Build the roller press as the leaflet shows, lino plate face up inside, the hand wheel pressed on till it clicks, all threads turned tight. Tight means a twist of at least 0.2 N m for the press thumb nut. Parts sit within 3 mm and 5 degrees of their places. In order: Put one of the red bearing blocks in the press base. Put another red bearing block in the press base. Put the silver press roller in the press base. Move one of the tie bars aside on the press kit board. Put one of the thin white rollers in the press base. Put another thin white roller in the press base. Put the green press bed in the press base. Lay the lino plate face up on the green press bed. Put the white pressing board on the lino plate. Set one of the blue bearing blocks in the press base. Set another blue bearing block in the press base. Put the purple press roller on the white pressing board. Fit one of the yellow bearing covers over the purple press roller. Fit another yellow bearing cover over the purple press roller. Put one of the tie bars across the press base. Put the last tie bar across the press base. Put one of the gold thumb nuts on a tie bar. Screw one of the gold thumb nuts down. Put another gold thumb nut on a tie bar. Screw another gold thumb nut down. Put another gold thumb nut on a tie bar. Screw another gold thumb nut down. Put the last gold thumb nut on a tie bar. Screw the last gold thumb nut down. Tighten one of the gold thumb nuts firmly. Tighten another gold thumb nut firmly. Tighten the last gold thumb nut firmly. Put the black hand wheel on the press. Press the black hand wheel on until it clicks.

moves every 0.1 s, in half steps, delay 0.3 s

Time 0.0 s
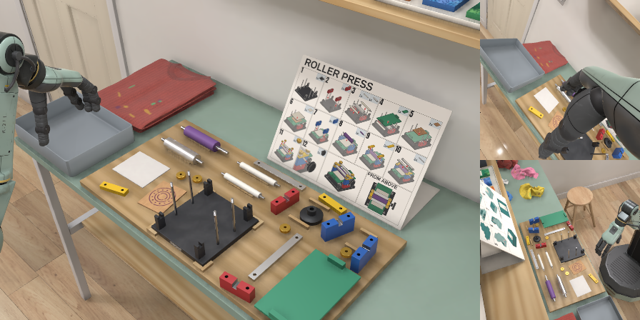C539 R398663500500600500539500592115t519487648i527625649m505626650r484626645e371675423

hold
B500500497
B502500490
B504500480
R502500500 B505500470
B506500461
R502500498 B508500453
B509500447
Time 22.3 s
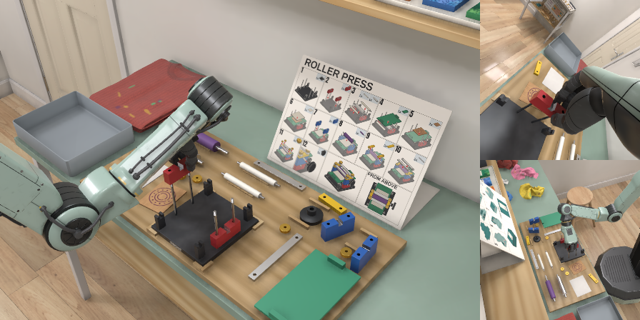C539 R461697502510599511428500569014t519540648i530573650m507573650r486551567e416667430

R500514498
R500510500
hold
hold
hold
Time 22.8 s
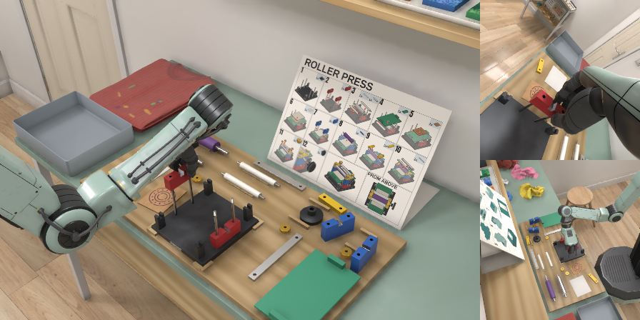C539 R461701502510599511428500569014t519540648i530573650m507573650r486551567e415668429

R500516500
R500534500
R500544498
R500546498
R498548498
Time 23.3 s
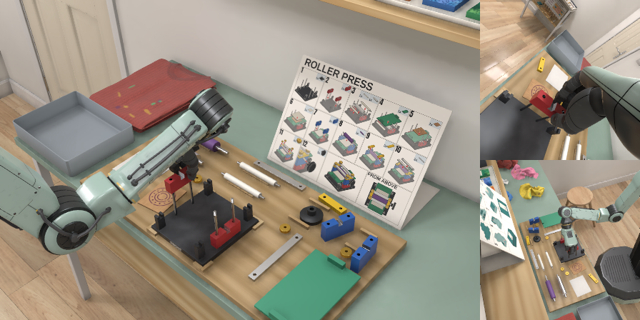C539 R461704502510599511428500569014t519540648i530573650m507573650r486551567e414668428

R500546500
R500542500502502498500
R500536500
R500526498500500500500
R500518500
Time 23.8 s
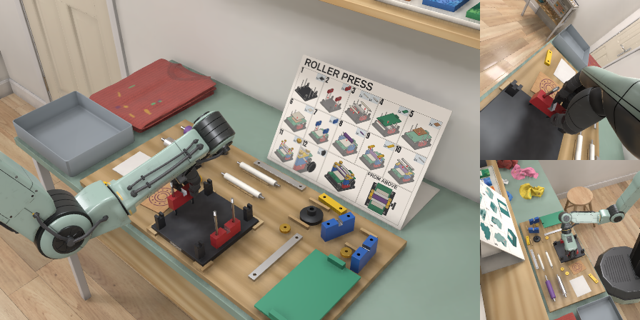C539 R461717502510599511428500569014t519540648i530573650m507573650r486551567e412669427

hold
hold
hold
hold
R500502498t501517495i499490497m500491497
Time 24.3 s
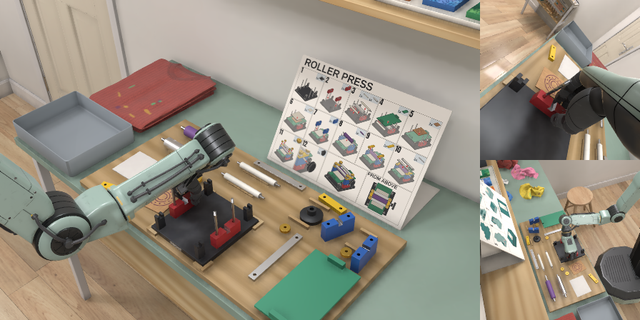C539 R461723502510599511428499570014t519540648i530573650m507573650r486551567e412670427

Rt499500500i500499500m500499500
Rt500499500i500501500m500501500
R500498500
R500480500t500500499i500501500m500501500
R500456500i500501500m500501500
R500430500t500496500i500505500m500505500r500500501
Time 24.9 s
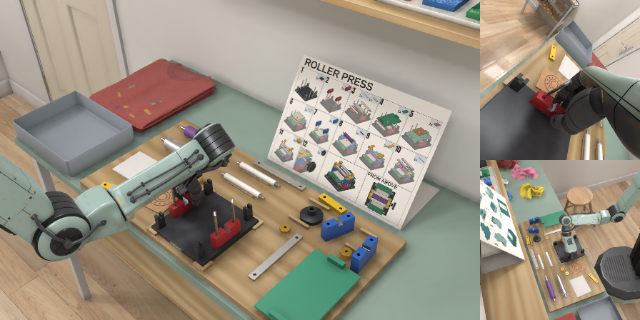C539 R461723502510599511428499570018t519538649i531574650m507575650r486551567e412670426

R500410502t500492500i500508499m500508499r500498506
R498398508500506502500t500489501i500510500m500510500r500499506
R496402518500514502500t500490500i500508500m500509500r500499506
R494440540499530504500i500505500m501505500r500499506
R490484559499546506500r500499505
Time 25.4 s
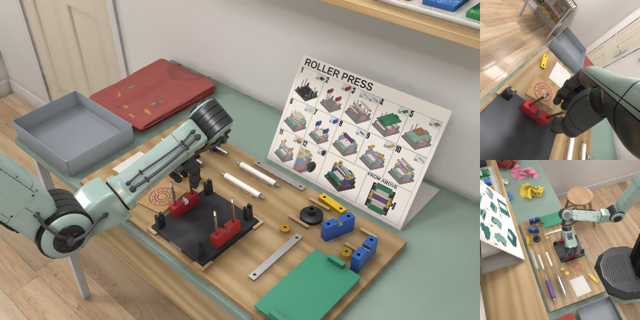C539 R461706502511599512429499570030t519532648i531581650m508581649r487550571e413669427

R486514567501554506500r500499504
R486526568501554506500
R486530567501554506500
R488532567501556504500
R488532567503556505500
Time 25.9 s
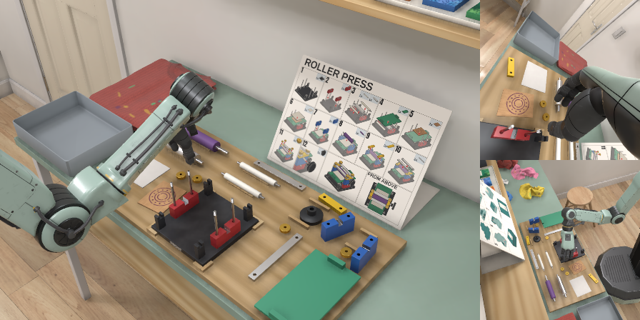C539 R458698517509599506464498593044t519524648i531588650m508588650r487548579e410669431

R486532567503554505500
R486532567501554504500
R486532567501554504500
R488530567502554502500
R487532569502554502500
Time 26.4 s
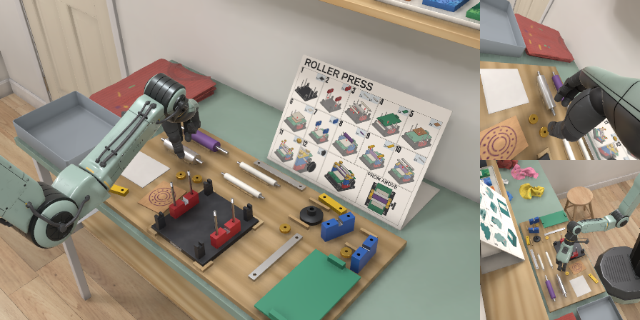C539 R455706533506600502510497599044t519524648i531588650m509588650r487548579e404670434

R486534567501554504500
R487534561501550504500
R490536547502538502500
R494536529502524500500
R497524514502512498500
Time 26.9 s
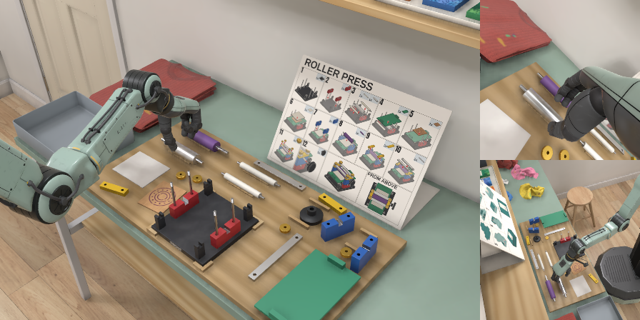C539 R452714551501600500557500582044t519524648i531588650m509588650r487548579e401666445

hold
hold
hold
hold
hold
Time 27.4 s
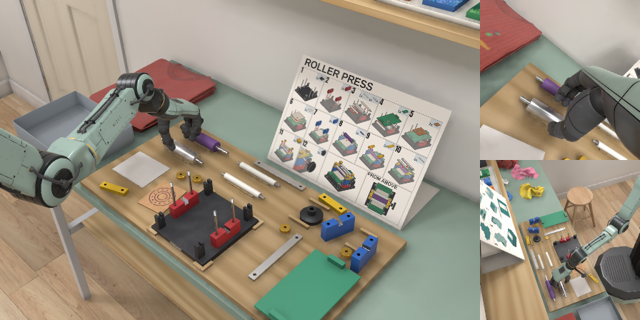C539 R451720556500600501570500572044t519524648i531588650m509588650r487548579e400663452

R500518498
R500536498
R500538498
R500526500500500500500
R498514500
hold
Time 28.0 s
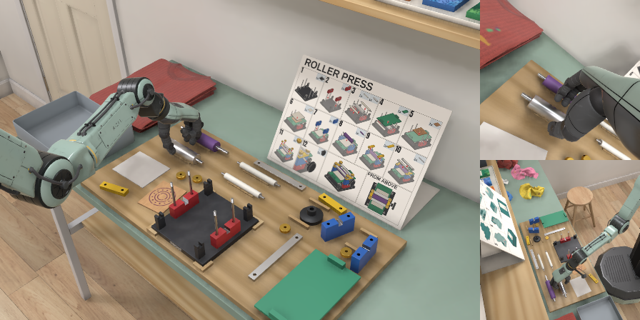C539 R451724556500600500569500572044t519524648i531588650m509588650r487548579e400663452

R500500498
hold
hold
hold
Rt500503500i500497500m500497500
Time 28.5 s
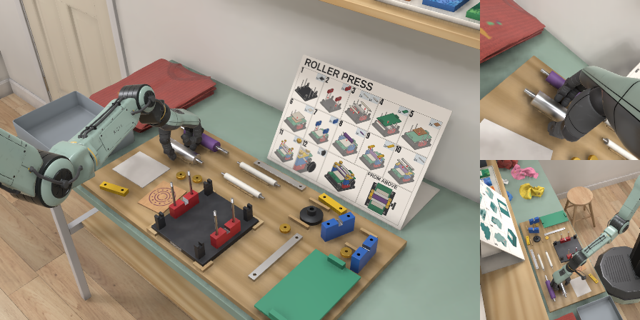C539 R451728556500600500569500572044t519524648i531588650m509588650r487548579e400663452

Rt500505500i500495500m500496500
Ri500495500m500496500
Rt500504500i500495500m500496500
Rt500503500i500495500m500496500
Rt500503500i500495500m500496500
Rt500504500i500498500m500496500
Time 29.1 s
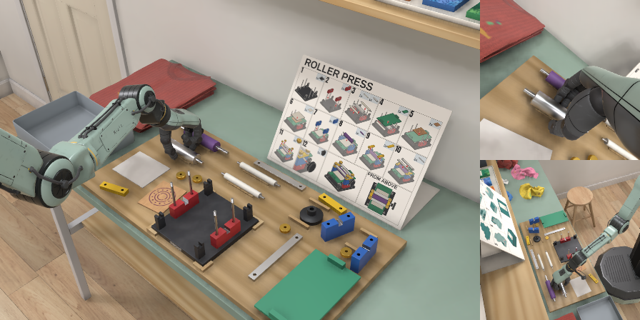C539 R451728556500600500569500572036t519528648i531583650m508584649r487548579e400663452

Rt500501500i500500499m500495500
Rt501505499i500496499m500498499
Rt502518495i499489497m499492497r500500497
Rt503531490i498483495m499487494r500500496
Rt503533488i497482495m499485494
Rt503533488i497481494m499484493r500500497
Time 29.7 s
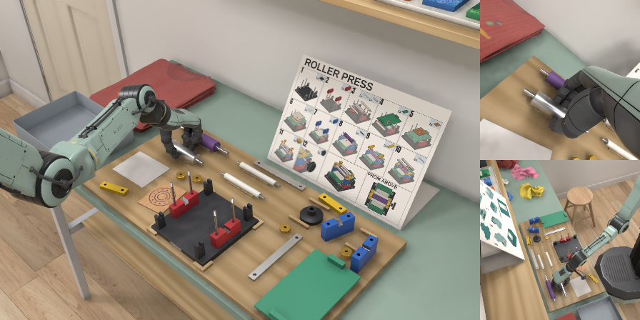C539 R451728556500600500569500572027t520532648i531579650m508579650r487548579e400663452

Rr500500497
R500490500t504533488r500500497
R500476500r500501497
R502454490r500501497
R508436473
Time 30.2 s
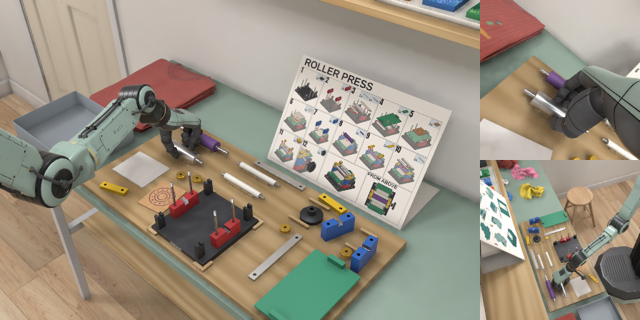C539 R451728556500600500569500572025t519534648i530578650m508579649r487548573e400663452

R515432450m499485494r500501497
R521440429
R526450416
R527456410r500502499
R526458407
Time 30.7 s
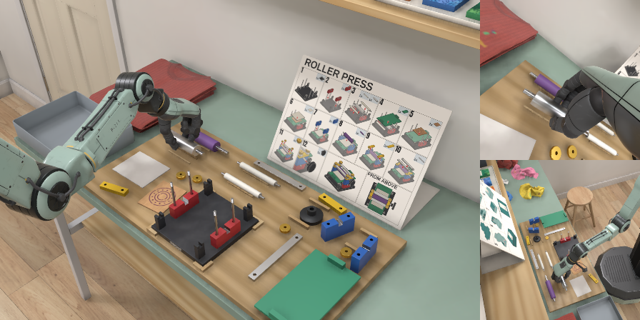C539 R453714548501600501569499572025t519534648i530578650m508578649r487550569e399666447

R526458407
R528458408
R528458408
R528460408
R528460408
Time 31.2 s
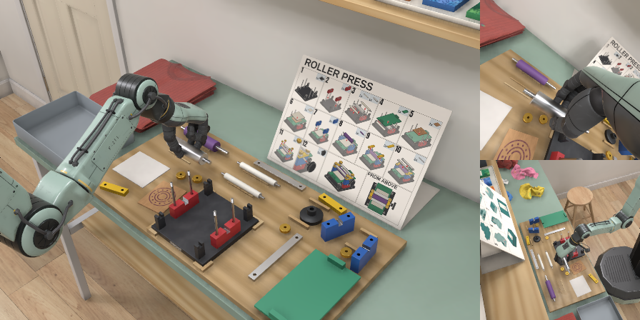C539 R460703523501600501569499572025t519533648i530578650m508578649r486552568e397672431

R526460407
R526464407
R524494417
R520538435
R513574458
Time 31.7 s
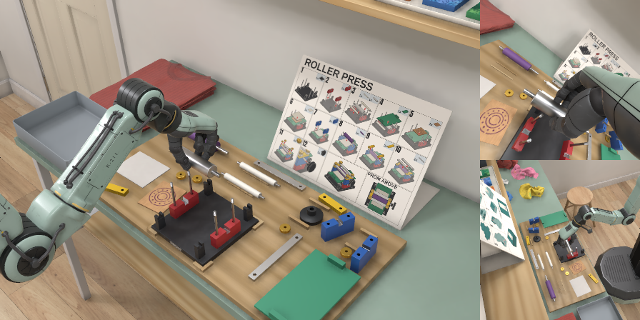C539 R467692498500600501569499572025t519533648i530578650m508578649r486552568e395675420

R506588483
R501580496
R500560500
R500536500
R498514500
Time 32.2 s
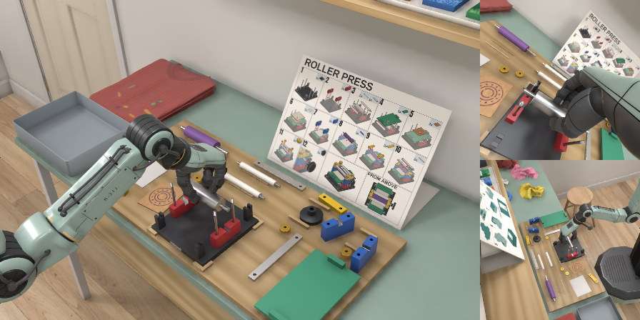C539 R470707486500600500569500572025t519533648i530578650m508578649r486552568e390677411

hold
hold
hold
R500508500502500500500
R500518500503500503500
R500520498
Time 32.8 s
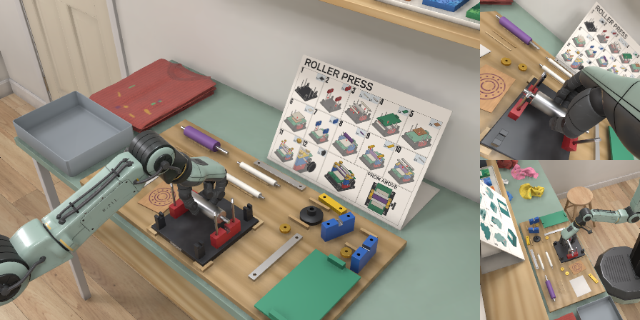C539 R470714486500600500569500572025t519533648i530578650m508578649r486552568e387678409

R500514500
R500512500
R500514500
R500512500
R498510500t503533487
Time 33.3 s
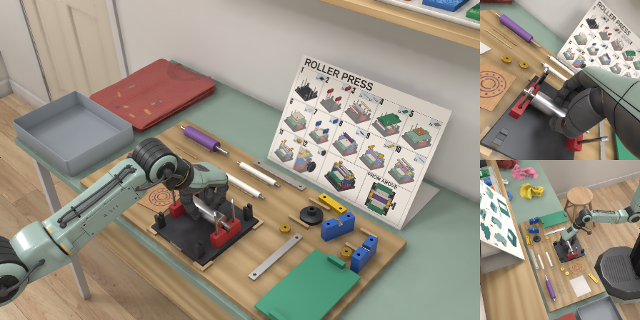C539 R470718486499600502569499572025t519533648i530578650m508578649r486552568e387678408

R498506500
hold
hold
R500500500t502526492i499486496m500489496
R500502500t501509498i500495499m500496499
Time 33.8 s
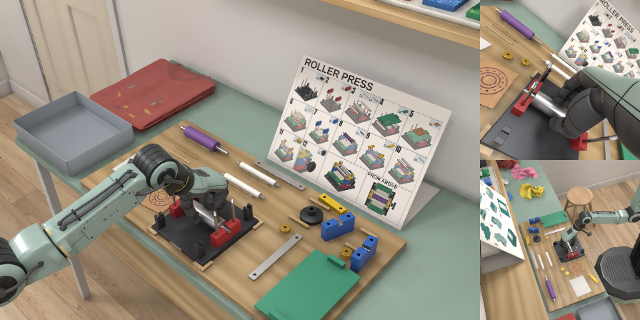C539 R470722486499600502569499572025t519534648i530578650m508578649r486552568e386678408

Rt500499500i500501500m500501500
hold
Ri499501500m500501500
R500498498t500500499i500501500m500501500
R500484498t500498500i500503500m500503500
R500470500t500493500i500507500m500507500r500498503
R500464500i500507500m500508500r500497507
